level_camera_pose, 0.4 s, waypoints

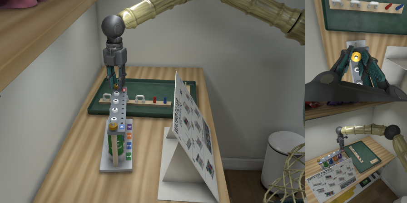R -147 557 1183, 1 100 0, 94 -1 -33, 25. Base. Camera 1557, 0 48 88, 100 0 0
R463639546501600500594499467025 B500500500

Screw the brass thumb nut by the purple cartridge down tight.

R463639546500600500598500522036
